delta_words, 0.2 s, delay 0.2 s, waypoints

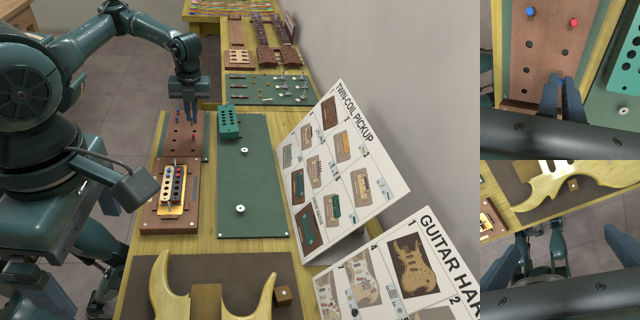R -148 307 177, 0 100 0, -7 0 -100, 110. L -116 531 755, 0 100 0, 100 0 5, 7. Base. Camera 1471, 3 68 73, 100 -5 0

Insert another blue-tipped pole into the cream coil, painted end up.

R right 0 L left 14 up 17 near 91 tipaway 0 close 7 B500500500
